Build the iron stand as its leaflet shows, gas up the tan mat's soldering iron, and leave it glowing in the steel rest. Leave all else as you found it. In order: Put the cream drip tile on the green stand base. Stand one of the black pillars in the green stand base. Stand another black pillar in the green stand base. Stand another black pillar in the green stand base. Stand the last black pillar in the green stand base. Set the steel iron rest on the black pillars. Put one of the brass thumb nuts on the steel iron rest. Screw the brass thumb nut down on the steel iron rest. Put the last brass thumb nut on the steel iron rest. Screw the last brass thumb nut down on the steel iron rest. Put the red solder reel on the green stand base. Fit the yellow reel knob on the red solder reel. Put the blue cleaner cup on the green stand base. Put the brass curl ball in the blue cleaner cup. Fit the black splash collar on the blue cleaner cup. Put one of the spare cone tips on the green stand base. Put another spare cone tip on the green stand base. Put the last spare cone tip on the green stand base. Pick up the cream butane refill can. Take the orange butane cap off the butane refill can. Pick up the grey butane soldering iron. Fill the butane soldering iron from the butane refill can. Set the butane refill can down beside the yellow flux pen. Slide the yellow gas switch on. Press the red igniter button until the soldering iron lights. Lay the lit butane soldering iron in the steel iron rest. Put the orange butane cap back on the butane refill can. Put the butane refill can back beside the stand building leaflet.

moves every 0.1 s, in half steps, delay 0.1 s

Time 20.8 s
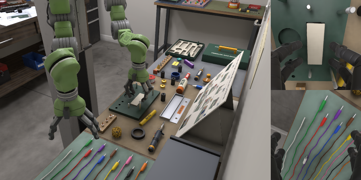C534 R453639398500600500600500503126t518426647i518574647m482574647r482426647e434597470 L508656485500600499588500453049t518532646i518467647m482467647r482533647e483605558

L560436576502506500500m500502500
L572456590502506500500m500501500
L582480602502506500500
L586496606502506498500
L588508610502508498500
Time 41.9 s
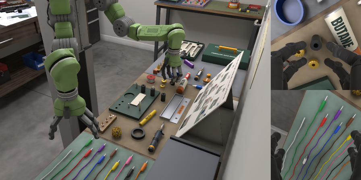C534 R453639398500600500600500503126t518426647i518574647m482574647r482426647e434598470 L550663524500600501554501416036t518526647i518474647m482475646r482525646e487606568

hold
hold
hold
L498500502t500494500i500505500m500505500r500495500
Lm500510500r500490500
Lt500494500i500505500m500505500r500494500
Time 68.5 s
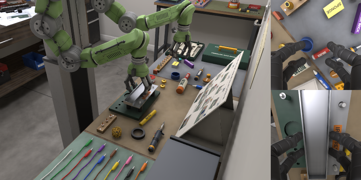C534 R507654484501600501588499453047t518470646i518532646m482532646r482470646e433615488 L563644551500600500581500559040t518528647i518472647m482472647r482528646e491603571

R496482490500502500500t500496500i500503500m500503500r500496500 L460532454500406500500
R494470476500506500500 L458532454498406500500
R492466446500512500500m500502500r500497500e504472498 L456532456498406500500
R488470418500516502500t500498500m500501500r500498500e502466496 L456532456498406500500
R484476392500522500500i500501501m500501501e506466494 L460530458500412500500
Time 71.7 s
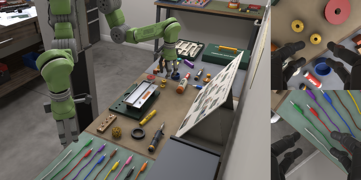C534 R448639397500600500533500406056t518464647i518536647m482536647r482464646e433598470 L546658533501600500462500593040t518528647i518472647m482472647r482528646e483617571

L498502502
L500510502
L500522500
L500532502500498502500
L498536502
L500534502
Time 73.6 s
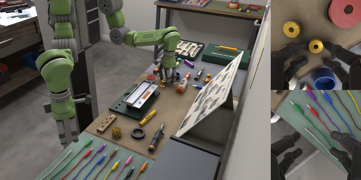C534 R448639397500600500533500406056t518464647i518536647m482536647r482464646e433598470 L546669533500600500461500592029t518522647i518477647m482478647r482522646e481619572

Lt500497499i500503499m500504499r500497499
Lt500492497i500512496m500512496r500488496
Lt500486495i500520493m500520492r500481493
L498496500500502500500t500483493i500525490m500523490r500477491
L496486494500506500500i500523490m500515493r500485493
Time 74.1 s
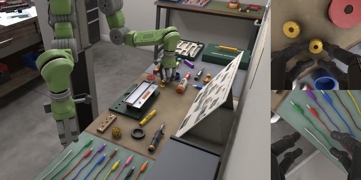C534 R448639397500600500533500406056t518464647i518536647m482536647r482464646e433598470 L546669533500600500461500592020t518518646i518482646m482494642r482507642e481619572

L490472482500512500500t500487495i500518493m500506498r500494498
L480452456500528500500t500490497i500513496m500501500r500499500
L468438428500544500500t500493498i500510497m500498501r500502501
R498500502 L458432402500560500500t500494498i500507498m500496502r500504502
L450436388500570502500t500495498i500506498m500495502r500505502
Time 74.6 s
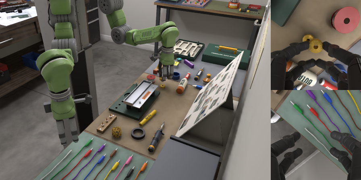C534 R448639397500600500533500406056t518464647i518536647m482536647r482464646e433598470 L540656518500600501492499600021t518518646i518481646m482493643r482508643e485616567

L450444384500572502500t500496499i500504499m500495502r500506502
L452456390498570502500t500497499i500504499m500495502r500505502
L462476414498556502500t500498499i500503499r500504501
L472494444498538502500m500497501r500503501
L486504474498520502500t500498500m500498501
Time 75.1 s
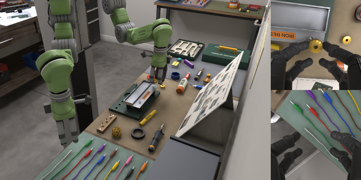C534 R448639397500600500534500406056t518464647i518536647m482536647r482464646e433598470 L529648493500600501544499590022t518518646i518480647m482486646r482515645e490610554

L496506494498506500500i500503500r500502501
Lt500497499i500505499m500501500r500499500
L500500504i500504499m500500499r500499500
Lr500500499
L500500502t500498499i500503499m500499500r500501500
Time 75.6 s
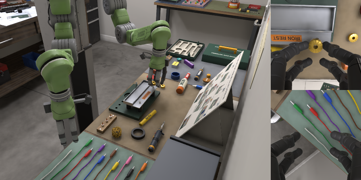C534 R448639397500600500533500406056t518464647i518536647m482536647r482464646e433598470 L529649492500600501546500589022t518518646i518480647m482486645r482515645e490610554

Lt500498500m500498501
L498500504498500498500i500504499m500500501
L498500506t500496499i500506498m500502499r500498499
L496502508496500496500t500497499i500505499m500501500r500499500
L498504506494500494500i500504499
L498510506t500498499i500503499m500499500r500501500
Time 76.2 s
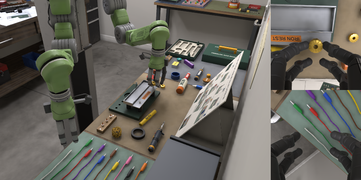C534 R448639397500600500533500406056t518464647i518536647m482536647r482464646e433598470 L529649493503600498546501589022t518518647i518480647m482486646r482515646e489612556

L498514504m500499500r500501500
L498514502
L500512502i500502499
Lm500499500r500501500
hold
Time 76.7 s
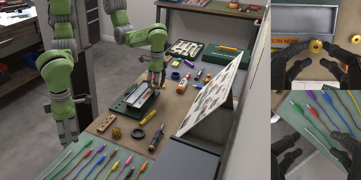C534 R448639397500600500533500406056t518464647i518536647m482536647r482464646e433598470 L529653493503600498546501589022t518519647i518480647m482485646r482516645e488613557

Lt500496499i500505499m500502500r500499500
Lt500494499i500508498m500505499r500495499
Lt500493498i500510497m500507498r500493498
Lt500495498i500508498m500503499r500496499
Lt500496498i500506498m500499500r500501500
Lt500497499i500505499m500497501r500503501
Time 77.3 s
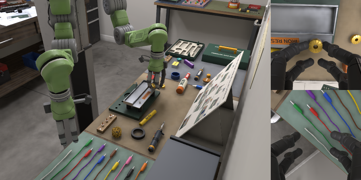C534 R448639397500600500533500406056t518464647i518536647m482536647r482464646e433598470 L529653493503600498546501589021t519518647i518481647m482489645r482511644e488614557

Lt500498499i500504499m500496501r500504501
Li500503499r500503501
L500500504r500503501
Lt500498500m500498501
Lt500499500i500502500m500499500r500501500
Lt500501500i500501500m500501500r500499500
Li500499500m500500499r500500499
Lt500502500i500499500m500499500r500501500
Lt500503500i500498500m500497500r500502500
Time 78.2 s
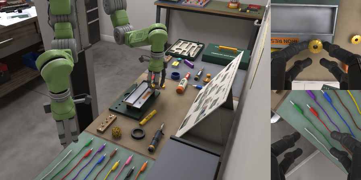C534 R448639397500600500533500406056t518464647i518536647m482536647r482464646e433598470 L529653493503600497546501589024t519519647i518479647m482486645r482516645e488614557

Lt500503500i500497500m500496500r500503500
Lt500504500i500495500m500492501r500506501
Lt500503500i500497500m500493501r500507501
Lm500494501
Lt500501500
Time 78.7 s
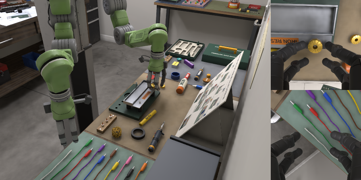C534 R448639397500600500533500406056t518464647i518536647m482536647r482464646e433598470 L529653493503600498546501589034t519524647i518475647m482477646r482523646e488614557

Lr500502500
L500496502
L500490502m500499500
L498482502500500498500
L498478502498500496500
L498480500498500494500
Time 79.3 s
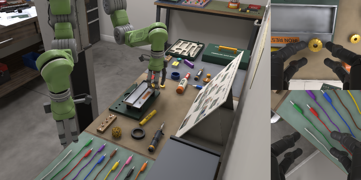C534 R448639397500600500533500406056t518464647i518536647m482536647r482464646e433598470 L529651493504600498546500589034t519525647i518475647m482475646r482525646e488613557

L498486500
hold
hold
hold
Lt500492501i500504501m500504501r500496501
hold
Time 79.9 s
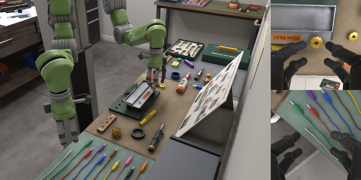C534 R448639397500600500533500406056t518464647i518536647m482536647r482464646e433598470 L529648493506600497546500589034t519525647i518475647m482475647r482525646e488612557

Lt500491500i500505501m500504501r500496501
Lt500491499i500506500m500505501r500495501
Lt500493499i500507499m500506500r500495500
Li500507500m500506500r500494500
Li500507499m500507499r500493499
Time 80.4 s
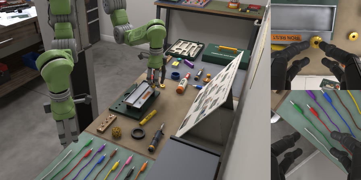C534 R448639397500600500533500406056t518464647i518536647m482536647r482464646e433598470 L528648493506600497546500589014t519511647i518482648m482481648r482519648e488612557

Li500506499m500507499r500493499
hold
hold
hold
L500498510498458498500i500501500r500499500
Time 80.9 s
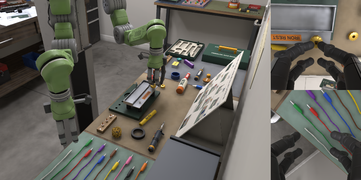C534 R448639397500600500533500406056t518464647i518536647m482536647r482464646e433598470 L528648493506600497546500589005t519510647i518489647m482490647r482510647e488612557

L502498516498414498500
L500498518500392500500e500500498
L498500518500392500500
L496500516500392500500
L494500516500390500500
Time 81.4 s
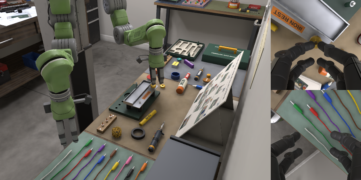C534 R448639397500600500534500406056t518464647i518536647m482536647r482464646e433598470 L529648496508600502470500595004t519510647i518490647m482490647r482510647e487613557

L490498514500390500500
L490502512500400500500
L492512508498436500500
L498520504498484500500
L504516498500546500500
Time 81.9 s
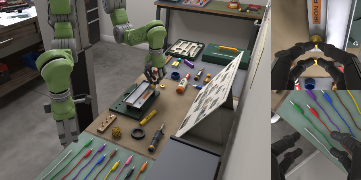C534 R448639397500600500533500406056t518464647i518536647m482536647r482464646e433598470 L527649498504600506412501547004t518510646i518491646m482490647r482510647e487613557

L508516496502594500500t500499501
L510516492502618498500t500499501i500499501
L508514488502624498500t500499502
L506514488504624498500t499500502i500498502
L502516486502624498500t498502503
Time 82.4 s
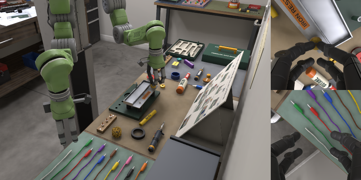C534 R448639398500600500534500406056t518464647i518536647m482536647r482464646e433598470 L528649496507600501468501595002t519508646i518491646m482490647r482510647e487612558

L498516486502624496500t497504503
L496516488500624496500
L494518488500626496500t499503499i500499499
L492518490500626498500t499505499
L488516492500626498500t499506498i500498499
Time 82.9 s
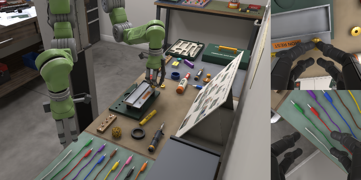C534 R448639398500600500534500406056t518464647i518536647m482536647r482464646e433598470 L527650492505600494577500563002t519508646i518491646m482490647r482510647e487610558

L486514496498626498500t499506500
L486512500498626498500t499506502i500496503
L486512504498624498500t499504505i500498504
L486512506498624500500
L488514510498626500500
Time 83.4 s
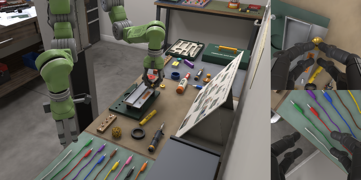C534 R448639397500600500533500406056t518464647i518536647m482536647r482464646e433598470 L523650491498600493595500470004t518511645i518490645m482490647r482510647e486607559

L488516512500626502500t501499501i500500501
L490516514500626502500t502499501i500500502
L494516516500626502500t502499501
L496516520500626502500
L500518520500626502500t500502501i500503501
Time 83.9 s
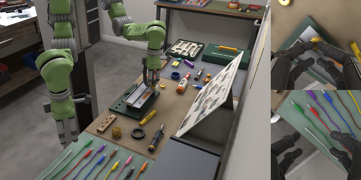C534 R448639397500600500533500406056t518464647i518536647m482536647r482464646e433598470 L521650495494600500506500400003t519508647i518489647m482490647r482510647e486601560

L504518518500624504500t499504500i500504501
L508518518502624504500
L510518514502626504500
L510516510502626504500t499500500i500499500
L510516508504618504500t500498500i500497499
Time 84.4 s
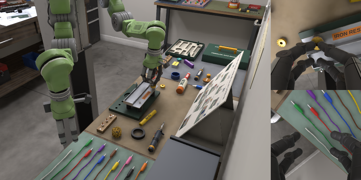C534 R448639398500600500534500406056t518464647i518536647m482536647r482464646e433598470 L523650498498600505420501440003t518511646i518492647m482490647r482510647e486596560

L504516506504576502500t500497500i500495499
L500516506504532502500t500498501
Lt500500502i500498501e498480502
Lt499503503i500500502e500480502
hold
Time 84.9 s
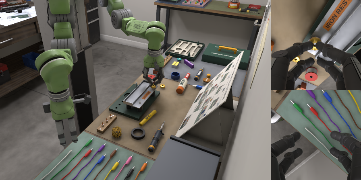C534 R447639397500600500533500406056t518464647i518536647m482536647r482464646e433598470 L524650498500600506400501492003t518506646i518488646m482490647r482510647e485593561

hold
L500502506
L498492506504494500500
L494490504502452500500t500503500i500502500
L488492500500408500500t501503498
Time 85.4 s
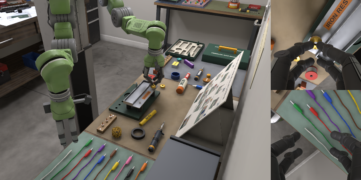C534 R448639397500600500533500406056t518464647i518536647m482536647r482464646e433598470 L524649499499600508401500486005t518509648i518488647m482490647r482510647e485591561

L484498496500384500500t501501498
L484500492500380500500
L488498488498378500500t500499501
L492500488498378500500t500499501
L498500486500378502500
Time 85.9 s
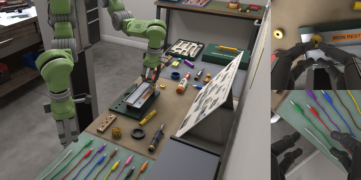C534 R448639397500600500533500406056t518464647i518536647m482536647r482464646e433598470 L521648497494600503452500412004t519510646i518491647m482490647r482510647e486596560

L500500486500378502500
L502498488498378500500
L504500490498378500500
L508500490500378500500
L512500492500378500500
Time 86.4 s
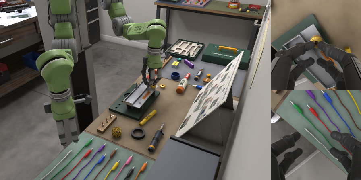C534 R448639397500600500534500406056t518464647i518536647m482536647r482464646e433598470 L521648493494600495557499418003t519510647i518491647m482490647r482510647e486603560

L514498494500378500500
L516498498498378500500
L516500502498378500500
L514500506500378502500
L514500510500378502500
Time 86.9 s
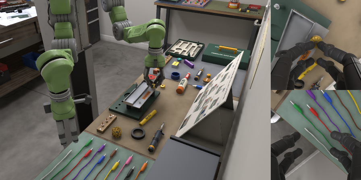C534 R448639397500600500533500406056t518464647i518536647m482536647r482464646e433598470 L526648491502600492597499524003t519510647i518491647m482490647r482510647e487609559

L512498512500378500500
L510500514500378500500
L508498516498378500500
L504500518500378500500
L500500518500380500500
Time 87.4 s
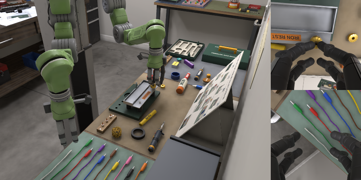C534 R448639397500600500533500406056t518464647i518536647m482536647r482464646e433598470 L529648494508600498522501597003t519510647i518491647m482490647r482510647e487612558

L496500518500378500500
L494498518500378500500
L490500516500378500500
L488502514498388500500
L492512510498428500500
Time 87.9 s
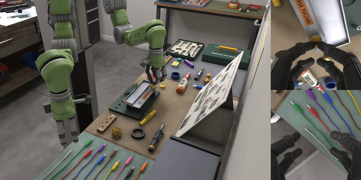C534 R448639397500600500533500406056t518464647i518536647m482536647r482464646e433598470 L528648498506600506430500572003t519510647i518491647m482490647r482510647e487613557

L498520504500480500500
L504516498500544500500
L508516496502594500500t500499500i500499500
L510516492502618500500i500498500
L508516488504624498500
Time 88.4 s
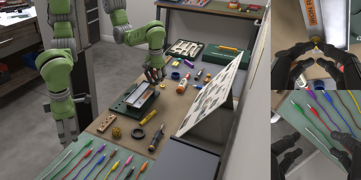C534 R448639398500600500533500406056t518464647i518536647m482536647r482464646e433598470 L527650498506600504431501572003t519509646i518491646m482490647r482510647e487613557

L504514486502626498500t499501501i500498501
L502514486502626498500i500498502
L498514486502626498500t498502503
L496514488500626496500
L492516490500624496500t499501501i500499501
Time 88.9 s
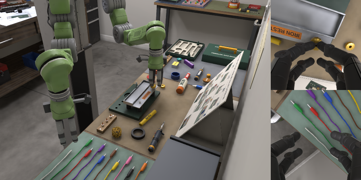C534 R448639398500600500533500406056t518464647i518536647m482536647r482464646e433598470 L528650493506600497533500594002t519509646i518491646m482490647r482510647e487612558

L490516490500624498500t499502500i500499501
L486516492500626498500t499503500
L484516496498626500500t499503500i500498501
L484516500498626500500t499503501i500496502
L484514502498624500500i500495503
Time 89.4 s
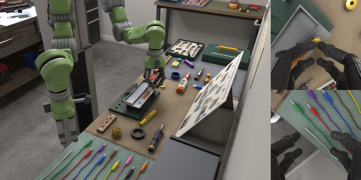C534 R448639398500600500533500406056t518464647i518536647m482536647r482464646e433598470 L525650491500600493600500503002t518510646i518492646m482490647r482510647e487609559

L484514506498626500500
L486514510498626500500
L488514512498626500500t500500502i500498502
L490516514498626502500t501499502i500497502
L492516516500626502500t501500503i500497503
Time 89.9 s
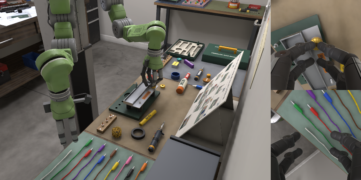C534 R448639398500600500533500406056t518464647i518536647m482536647r482464646e433598470 L522650493495600496557499418002t518509646i518491646m482490647r482510647e486605559

L494516520500626502500
L498516522502624502500t500504502
L502518520502624504500t499507501i500500502
L506518520502626504500
L510518518502626504500t499503499i500500499
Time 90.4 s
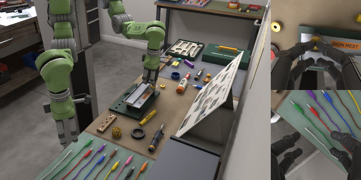C534 R448639397500600500533500406056t518464647i518536647m482536647r482464646e433598470 L522650497496600504443501418002t519508647i518491647m482490647r482510647e486598560

L510518512504626504500t500502499
L510516510504618502500t500502500i500497499
L506514508504576502500i500496500
L502514506502532502500t499502503i500496502
R500498502 Lt499503504i500497503
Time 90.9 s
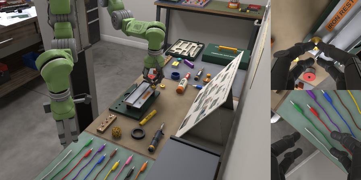C534 R448639397500600500533500406056t518464647i518536647m482536647r482464646e433598470 L524650499500600507400501490003t519509645i518490645m482490647r482510647e485594561

hold
L500512506
L500502506
L498492506504494500500
L492490504502454502500t500502500i500501500
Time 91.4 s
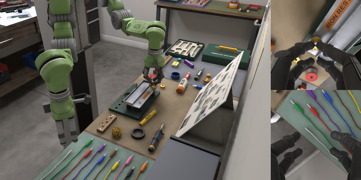C534 R448639397500600500533500406056t518464647i518536647m482536647r482464646e433598470 L524650499500600506400500491003t518508647i518489647m482490647r482510647e485594561

Re500502500 L486492500502408502500t500501498e502494496
L484496496500384500500t501499498e502502496
L486498492500380500500
L488500490500378500500t500499500
L494500486500378500500
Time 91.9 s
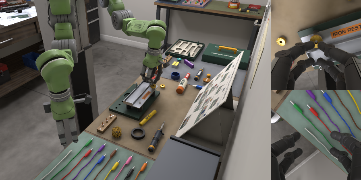C534 R448639397500600500533500406056t518464647i518536647m482536647r482464646e433599470 L521649498494600505434500425004t519510646i518490647m482490647r482510647e486595560

L496502486500378500500
L500500486498378500500
L502498488498378500500
L504498488498378500500
L508500490500378502500
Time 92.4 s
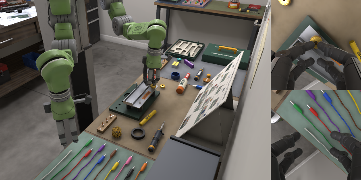C534 R448639397500600500533500406056t518464647i518536647m482536647r482464646e433599470 L521649493493600497537500407004t518510646i518490647m482490647r482510647e486602560

L512500492500378502500
L514500496500378500500
L516500498500378500500
L516498502498380500500
L514498506498380500500
